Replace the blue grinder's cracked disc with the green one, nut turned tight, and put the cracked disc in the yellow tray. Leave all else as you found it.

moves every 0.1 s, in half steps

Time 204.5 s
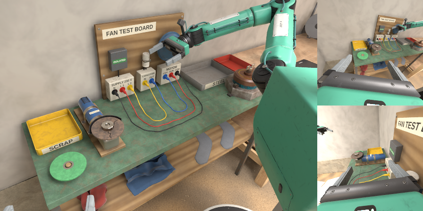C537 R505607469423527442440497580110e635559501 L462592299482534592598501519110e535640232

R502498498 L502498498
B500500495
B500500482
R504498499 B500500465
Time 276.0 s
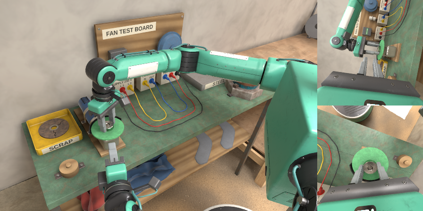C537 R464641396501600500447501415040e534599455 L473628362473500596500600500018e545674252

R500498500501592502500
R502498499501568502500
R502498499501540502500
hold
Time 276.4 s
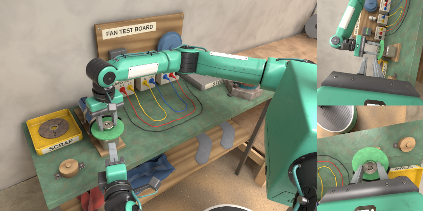C537 R464641396501600501419501441041e534600455 L473628362473500596500600500018e546674252

hold
hold
R500498500498540501500
R500498500498572501500e498504497
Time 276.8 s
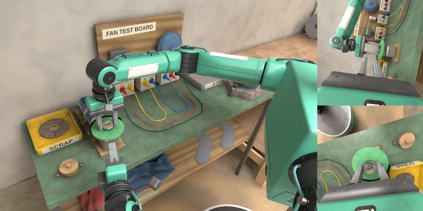C537 R464641396501600500410501457041e534600455 L473628362473500596500600500018e546674252

R500498500500578500500
R500498500500564500500
R500498500500538500500
R501498502
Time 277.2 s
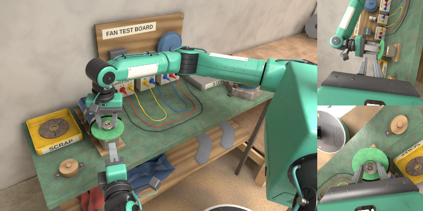C537 R464641396501600500400501490041e534601455 L473628362473500596500600500018e545674252

hold
hold
R501498502499504503522
hold
hold
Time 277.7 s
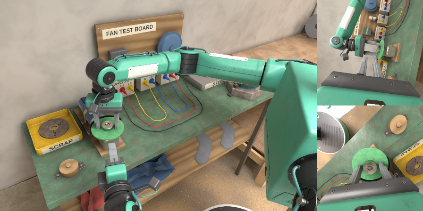C537 R463641396500600500400500492062e534601455 L473628362473500596500600500018e545674252

R503498501500502500500
R503488501
R503468501
R507452503500496504500
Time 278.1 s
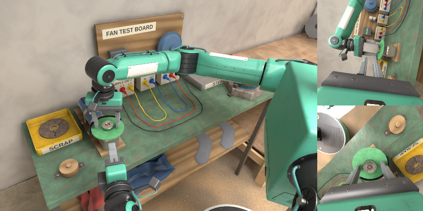C537 R463638396500600500400500493062e534600455 L473628362473500596500600500018e545674252

R514448503501490509500e504470514
R519452504503482512500
R524454504503476517500
R524458504504472521500
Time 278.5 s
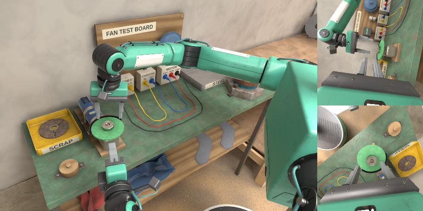C537 R467628396491600502402492481062e536594460 L473628362473500596500600500018e545674252

R525458503504472521500
R525456503504472521500
R525456503504472521500
R525458503503472520500
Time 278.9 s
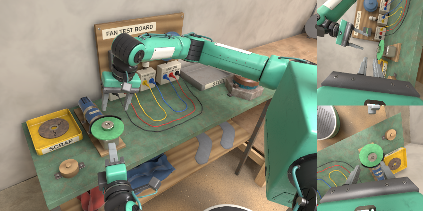C537 R471620397477597501410479463062e540591467 L473628362473500596500600500018e545674252

R525460503503474520500
R522464501501478516500
R517474501502484511500
R510484501501490506500
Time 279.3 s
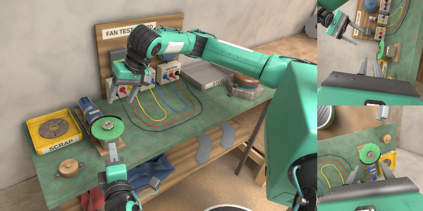C537 R476612397464593497422468446062e544590473 L473628362473500596500600500018e545674252

hold
hold
R503498501500500500500
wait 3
R504498502
hold
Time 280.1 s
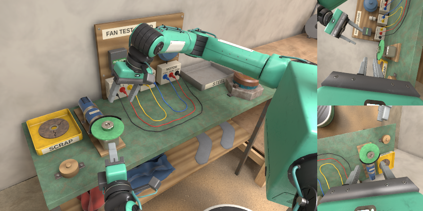C537 R476611397463593497423468445062e544589473 L473628362473500596500600500018e545674252

hold
hold
hold
hold
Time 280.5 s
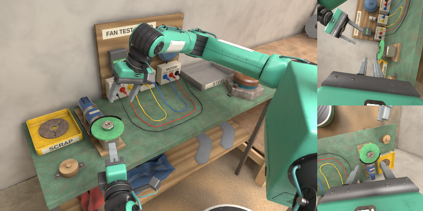C537 R476611397463593497423468445062e544590473 L473628362473500596500600500018e545674252

hold
hold
hold
hold
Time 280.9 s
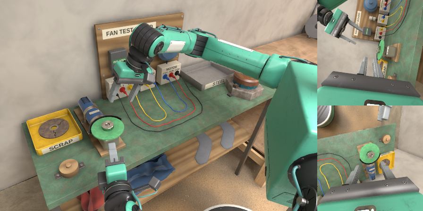C537 R476611397463593497423468445062e544590473 L473628362473500596500600500018e545674252

done
